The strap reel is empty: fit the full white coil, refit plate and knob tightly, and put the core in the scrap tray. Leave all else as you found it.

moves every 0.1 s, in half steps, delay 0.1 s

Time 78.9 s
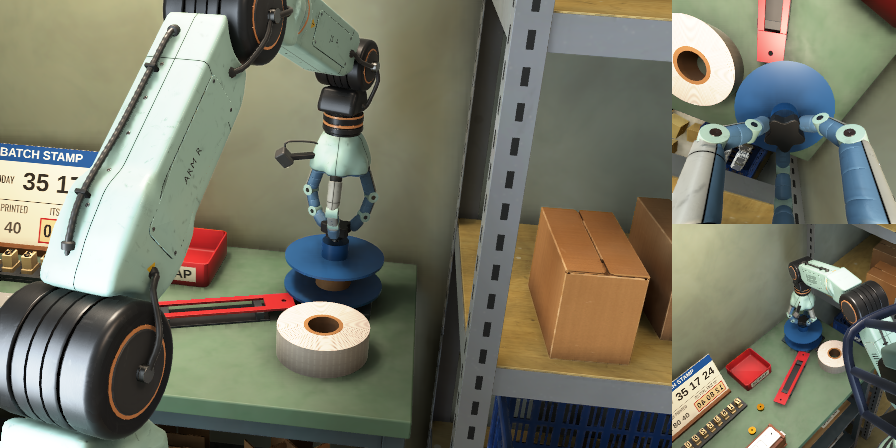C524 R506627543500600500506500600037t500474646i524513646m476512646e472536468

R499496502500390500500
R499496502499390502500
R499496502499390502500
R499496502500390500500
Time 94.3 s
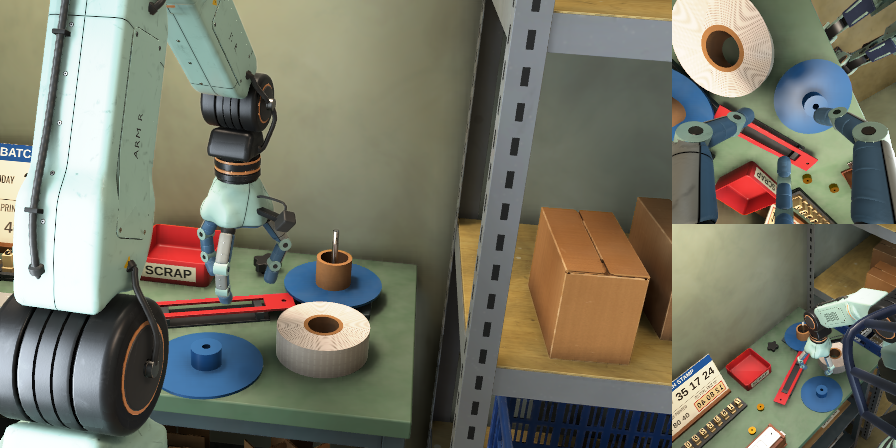C524 R474631505500600500405500469076t500454647i540523646m461523646e454512439

R569480580
R569480580
R570482578
R567484579
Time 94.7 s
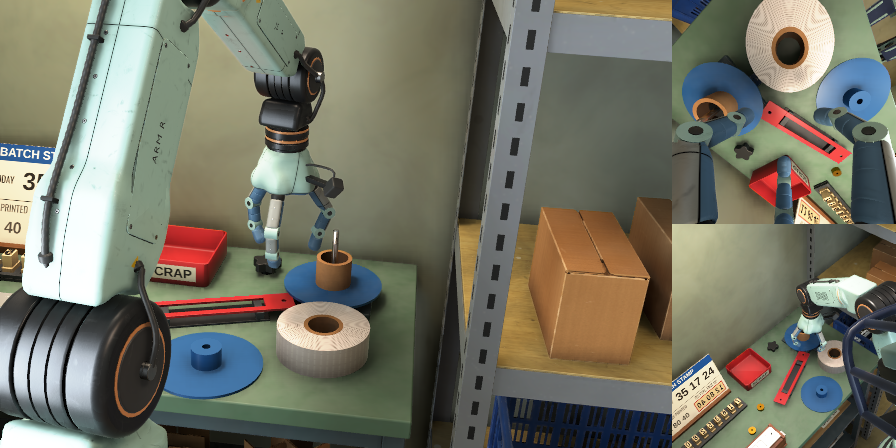C524 R489626522500600500405500469076t500454647i540523646m461523646e460519451

R569486580
R563504574
R554530561
R536556541
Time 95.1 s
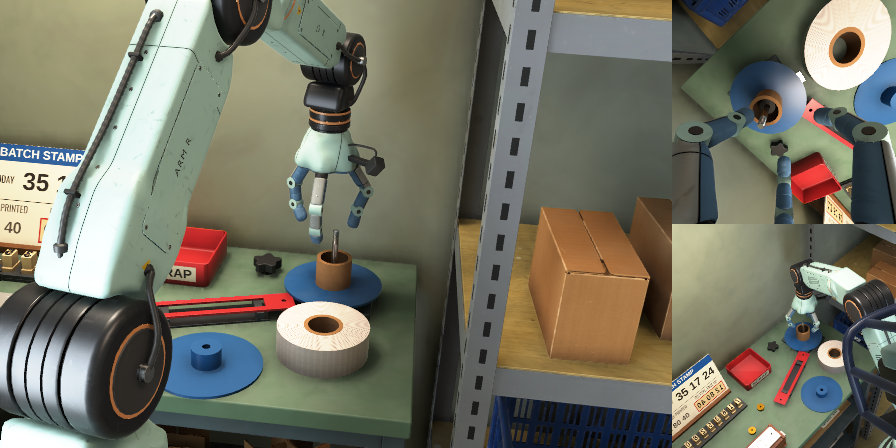C524 R503625539500600500405500469076t500454647i540523646m461523646e469530463

R518576520
R505576508
R499556502
R500534500
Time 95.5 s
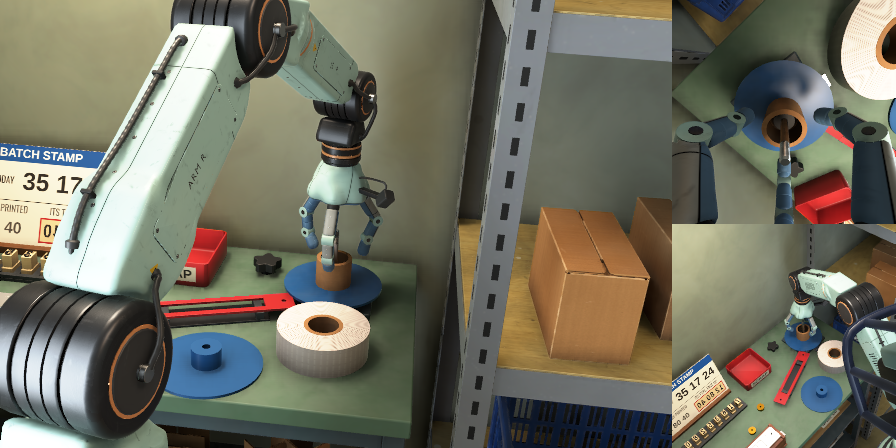C524 R506641543500600500405500469076t500454647i540523646m461523646e473540471

R501514498500500500500
hold
hold
Rt500505500i496497500m504498500
hold
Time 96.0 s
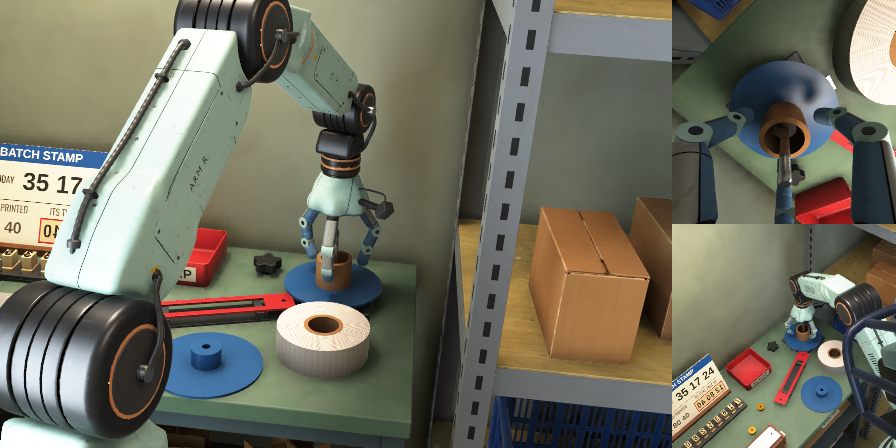C524 R507643543500600500405500469076t500454647i540523646m461523646e474542473

Rt500505500i496498500m504498500
Rt500505500i496498500m504497500
Rt500505500i496498500m504497500
Rt500505500i496498500m504498500
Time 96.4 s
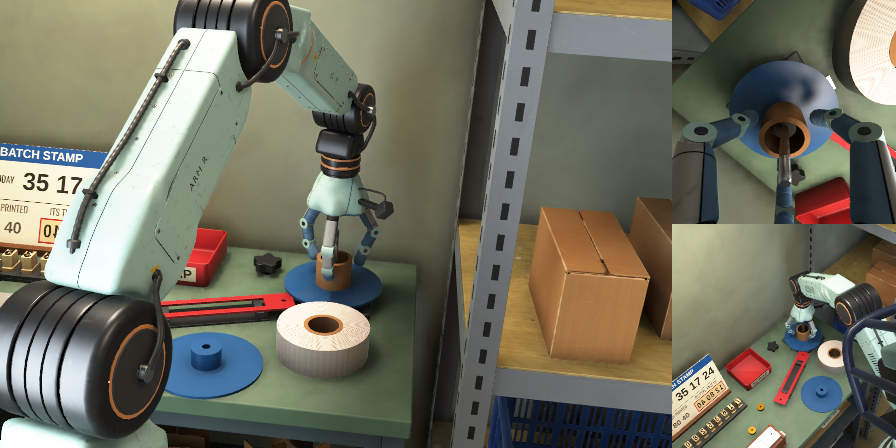C524 R507643543500600500405500469065t500460647i535520646m465520646e474542472

Rt500505500i496498500m504498500
Rt500505500i496498500m504498500
Rt500505500i496498500m504498500
Rt500502500i496498500m504498500
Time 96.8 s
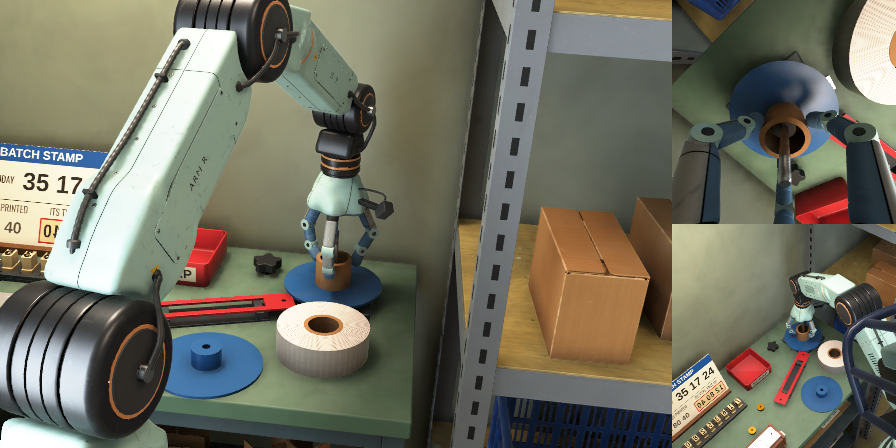C524 R507643543500600500405500469054t500466647i531518646m469518646e474542472

Rt500504499i494497499m505497499
Rt500509497i488493496m512493496
R500496500t500514495i483490493m517490493
R500476500
R500452500i484491494
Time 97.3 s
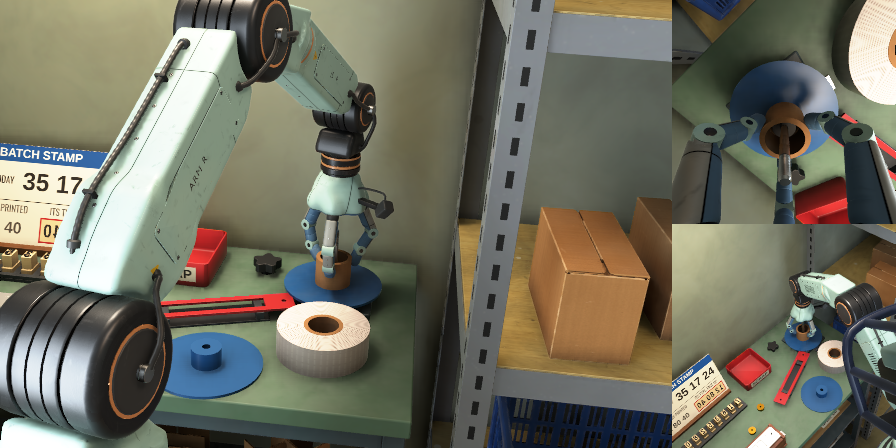C524 R506642543500600500405500469049t500468646i529517646m472517646e474541472

R500426500
R499408502
R497406501
R492418502
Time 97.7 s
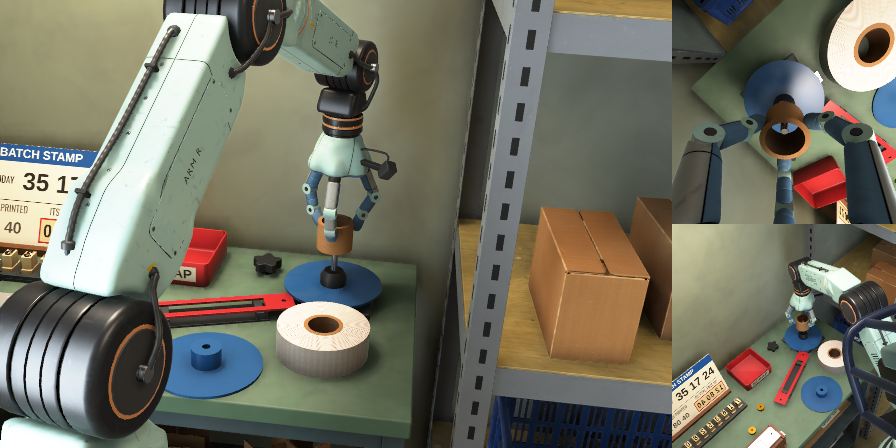C524 R506625543500600500405500469049t500469646i529517646m472517646e472536468

R470440510500502500500
R445466520500504500500
R421490526500506500500
R406508531500508500500
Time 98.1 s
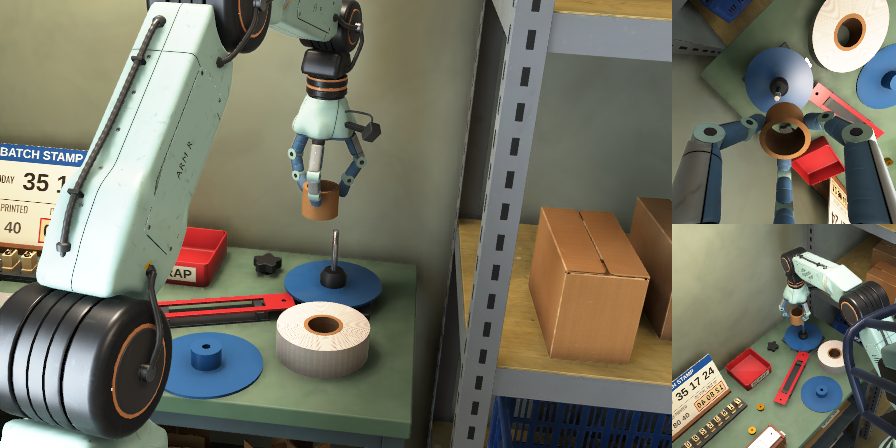C524 R498614546500600500404501471049t500469646i529517646m472517646e468532466

R403518532500508500500
R406524531499506502500
R403528532499506502500
R406528531500506500500
